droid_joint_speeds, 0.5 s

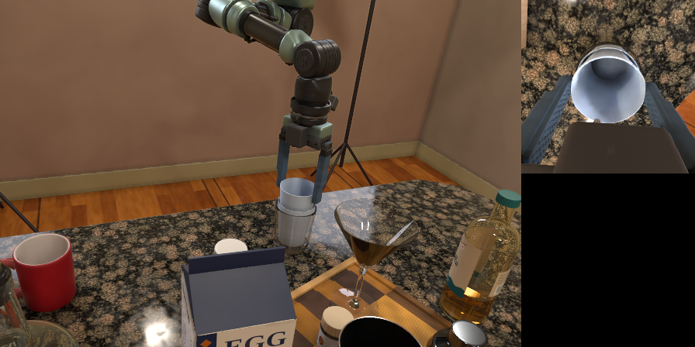R joints 0 103 -100 86 -77 80 -96, 414 323 1046, 0 1 -100, 1 -100 -1, 72. Torso joints 649. Camera 1012 699 1441, -70 -55 -47, -65 75 9

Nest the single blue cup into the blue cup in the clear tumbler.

[0.01, 0.04, 0.04, 0.00, 0.03, 0.04, -0.01, 0.00, 0.000]
